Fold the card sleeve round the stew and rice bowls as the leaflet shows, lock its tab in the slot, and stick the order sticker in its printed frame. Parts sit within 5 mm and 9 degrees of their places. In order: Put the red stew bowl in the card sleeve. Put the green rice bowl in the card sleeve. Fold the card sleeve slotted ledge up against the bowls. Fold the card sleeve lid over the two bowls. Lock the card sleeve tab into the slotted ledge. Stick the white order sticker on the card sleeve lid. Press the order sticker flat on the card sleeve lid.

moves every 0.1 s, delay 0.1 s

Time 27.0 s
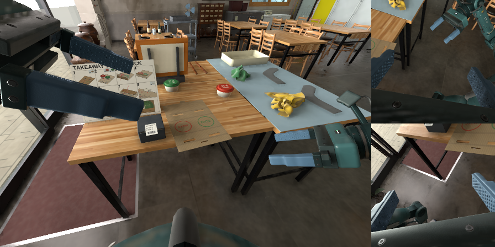C540 R556570311425555537557524579110e620587236 L486518293583549529533499406110e391547291 E500541

hold
B502499503
B507495512
B515490524
B523486537
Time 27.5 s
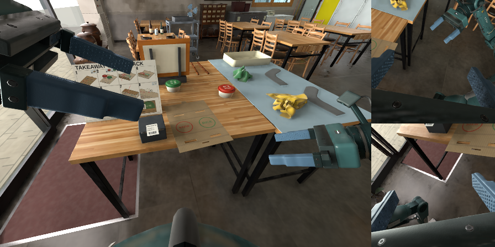C540 R556569311425555538557524579110e620587237 L486518293583549529533500406110e391547292 E500541

B530482548
B535478557
B541475566
B545473572
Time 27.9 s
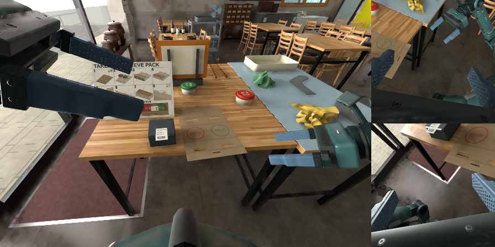C540 R556569311425555538557524579110e619587237 L486518293583549529533500406110e391547292 E500541

B549472577
B551471581
B551471581
B550471580
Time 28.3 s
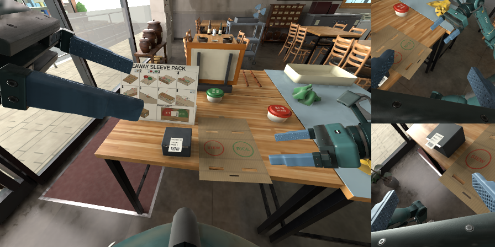C540 R556570311425555537557524579110e619586236 L486518293583549529533499406110e391547291 E500541

B549472577
B545474572
B541477566
B535479557
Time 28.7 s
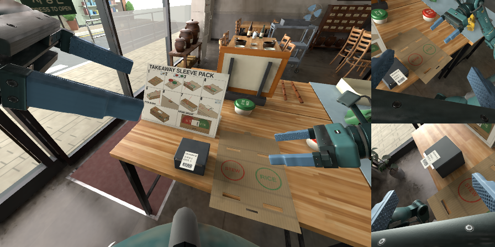C540 R556570311425555537557524579110e619586236 L486518293583549529533499406110e391547291 E500541

B529482547
B521486535
B514491524
B507496512
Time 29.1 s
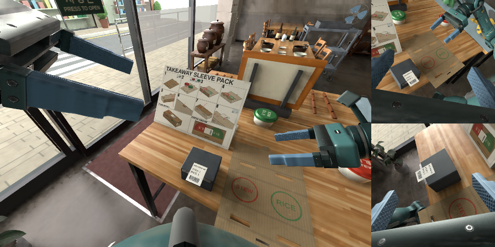C540 R556570311425555537557524579110e619586236 L486518293583549529533499406110e391547291 E500541

hold
hold
hold
hold
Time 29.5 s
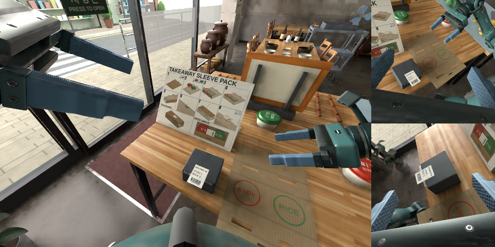C540 R556570311425555537557524579110e620587236 L486518293583549529533499406110e391547291 E500541

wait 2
E499500
E486504
E459512
E425522
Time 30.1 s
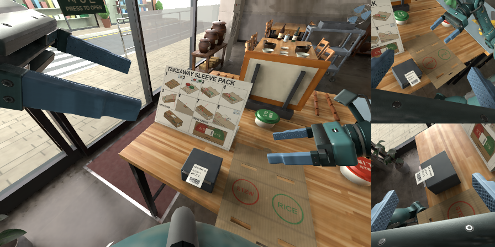C541 R552569314423555534553524581110e619586242 L483518292581549533538499407110e388546286 E497542

E396531
E383535
E389533
E415525
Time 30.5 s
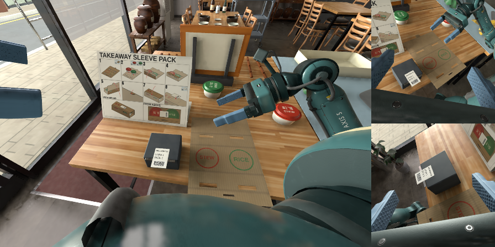C549 R511567329416555497513524596110e602584294 L458516280559549564574499433110e375544234 E471549

hold
hold
hold
hold
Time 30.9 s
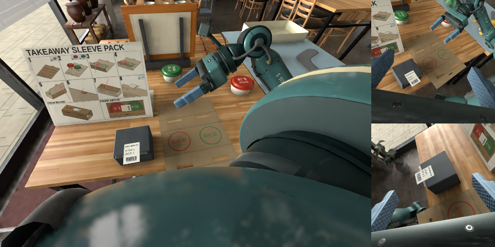C552 R494566330418555483496524597110e590583311 L450515273547549574584499446110e377543213 E462552

hold
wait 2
R511505508501504500500
R523509516502508500500
R535514524503512500500
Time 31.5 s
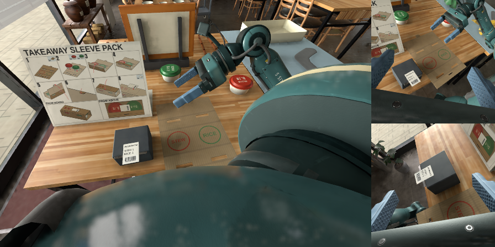C552 R495566332418555485498523597110e591584310 L450515273547549574585499447110e377543212 E461552

R540516529504514500500
R544519532505516500500
R546519532505516500500
R547519532505516500500
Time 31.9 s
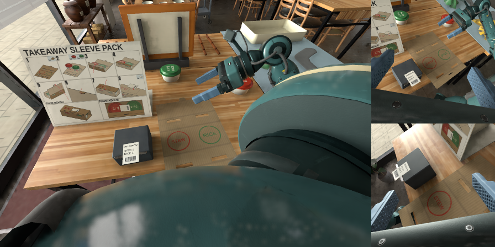C552 R514574344416555507519517597110e593592290 L450515273547549574584499447110e377543212 E461552

R547518533504516500500
R547518533504516500500
R547518533504516500500
R547519532505517500500
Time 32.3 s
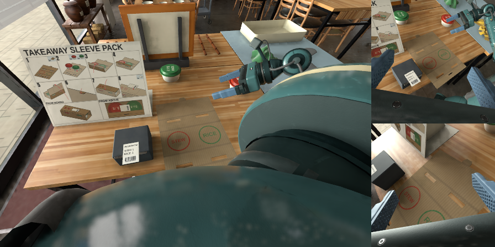C552 R533581357420553528540512591110e592595281 L450515273547549574585499447110e377543212 E461552

R547518532505517500500
R547518532505516500500
R547518532504516500500
R547518531504516500500e493505500
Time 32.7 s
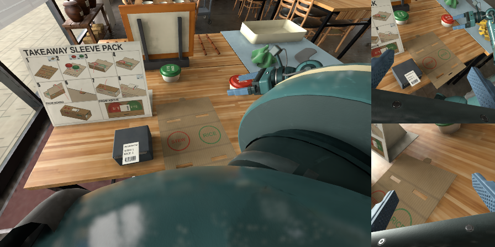C552 R553589371429550549560506580110e590597277 L450515273547549574585499447110e377543212 E461552

R548517531505516500500e492505503
R548517531505516500500e493504505
R546517530504516500500e495503507
R538513525504513500500
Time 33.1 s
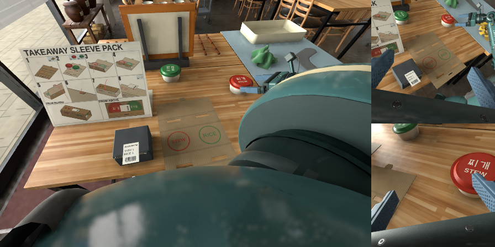C552 R573596383442546567576502565110e587598279 L450515273547549574585499447110e377543212 E461552

R530510520503510500500
R517505512502506500500
hold
R500500500500501499500
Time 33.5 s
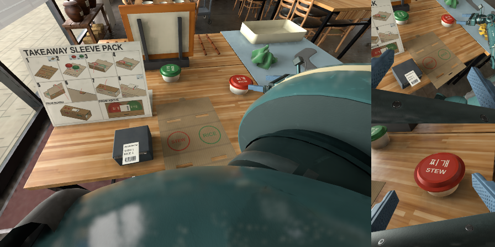C552 R583600390450544575583500556110e587598281 L450515273547549574585499447110e377543212 E461552

hold
hold
R498511505501500501500
R496524509
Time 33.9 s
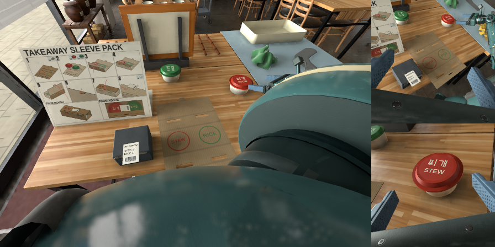C552 R583600390451544575583500555110e586599281 L450515273547549574585499447110e377543212 E461552

R495534512501500501500
R494535512501500501500
R494535513502500501500
R493532515e484507513
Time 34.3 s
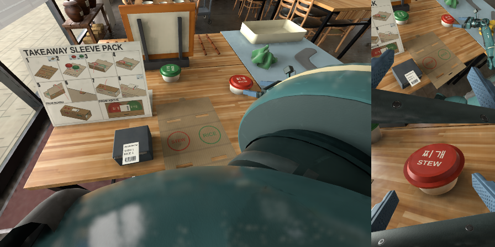C552 R581614395450542576583500555110e582601284 L450515273547549574585499447110e377543212 E461552

R490523517501501501500
R488513519
R488506520
R488502520
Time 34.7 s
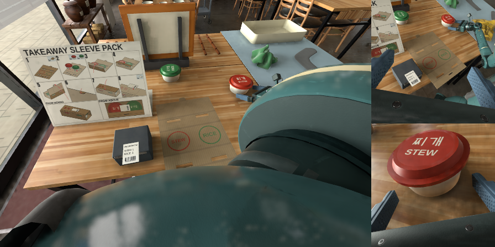C552 R577622402450540577584500555110e577602291 L450515273547549574585499447110e377543212 E461552

R488501519
R488500518
R493500512
R497500504
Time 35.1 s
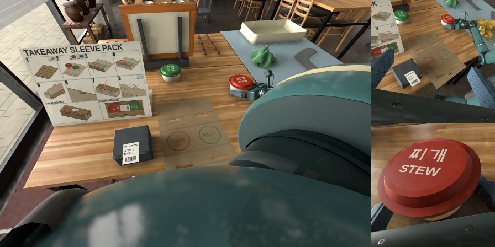C552 R572622409450540577584500555110e576601296 L450515273547549574585499447110e377543212 E461552

hold
hold
hold
hold
R500500500500500500482
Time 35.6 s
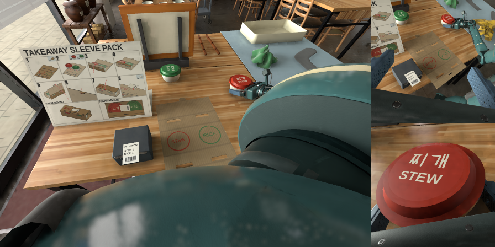C552 R571622410450540577584500555110e575601297 L450515273547549574585499447110e377543212 E461552

hold
hold
hold
hold
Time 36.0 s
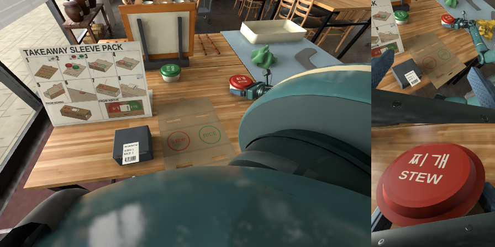C552 R571622410450540577584500555099e575601297 L450515273547549574585499447110e377543212 E461552

R500500500500500500492
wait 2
R499489499
R496479496500499500500
R487476487501496500500e502502490
R475483474501492500500e498507482
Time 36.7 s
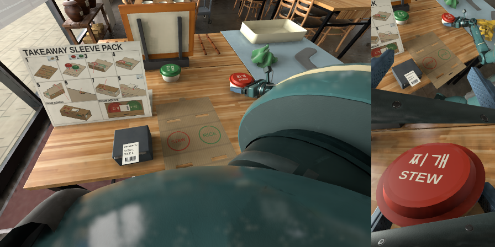C552 R569617408448541575583500556099e577601294 L450515273547549574585499447110e376543212 E461552

R466491465500490500500e496510474
R461494461500489500500
R459496458500488501500
R459497458501488501500
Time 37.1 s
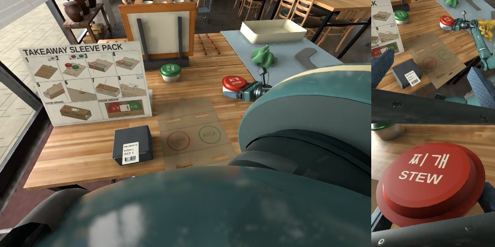C552 R554614392438541567573500568099e575605283 L450514273547549574585499447110e377543212 E461552

R459497458501488501500e492506472
R458497458501488501500e491505473
R459497458500488501500e492503474
R460497457500488501500e494502474
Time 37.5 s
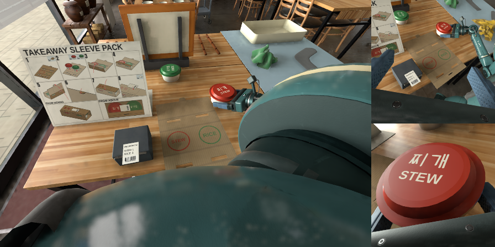C552 R537614375428541556561500579099e572607271 L450515273547549574585499447110e377543212 E461552

R459497457500488501500e494501475
R459497458500488500500e493500476
R459497457500488500500e493499477
R460497457501488501500e493499478
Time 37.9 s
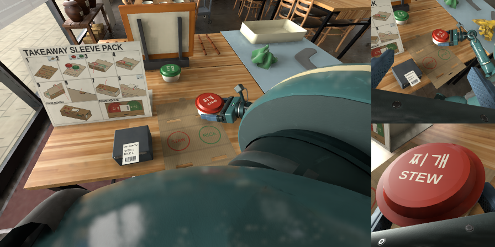C552 R520613358420541543547500588099e569607261 L450515273547549574585499447110e377543212 E461552

R460497457501488501500e493499479
R461497458500488501500e493498481
R461497458500488501500e493498483
R462498458500488500500e493498483
